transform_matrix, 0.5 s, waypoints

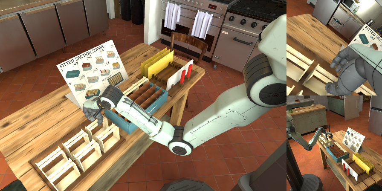R 454 468 144, 2 1 -100, 86 51 3, 44, tips 19 25 149, 31 88 150, 8 88 150, -13 48 79. Base. Camera -170 447 871, 68 -25 -69, -32 -95 2
matrix: -0.512 0.859 0.022 0.454 0.859 0.512 0.015 0.468 0.002 0.026 -1.000 0.144; gripper: 0.044; thumb: 0.019 0.025 0.149; index: 0.031 0.088 0.150; middle: 0.008 0.088 0.150; ring: -0.013 0.048 0.079
base: 0.000 0.000 0.000

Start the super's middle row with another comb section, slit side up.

matrix: -0.518 0.855 0.022 0.454 0.856 0.518 0.015 0.468 0.002 0.026 -1.000 0.123; index: 0.031 0.088 0.149; middle: 0.008 0.087 0.150; ring: -0.013 0.048 0.080
